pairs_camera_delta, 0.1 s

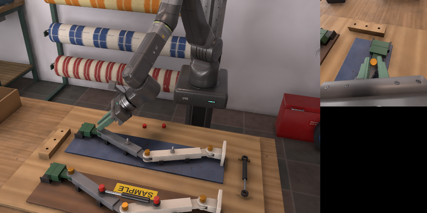R -214 66 1052, -76 59 29, -11 -55 83, 16. Base. Camera 717, 3 -84 -55

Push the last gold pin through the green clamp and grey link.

position x=+0 y=+5 z=+3 grip=-16
